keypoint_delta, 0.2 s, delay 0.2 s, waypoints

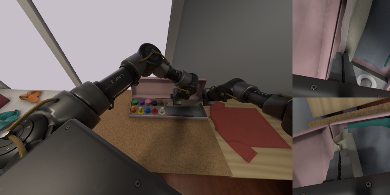R 408 552 490, 2 86 52, -3 52 -86, 2. L 207 553 496, 2 86 51, -3 52 -86, 2. Base. Head 30 47. Camera 1463, 0 73 68, 100 0 0

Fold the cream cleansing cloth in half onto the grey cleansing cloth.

R500515483499506491499501498 L500514484498502498497507491 B500500500 E500501
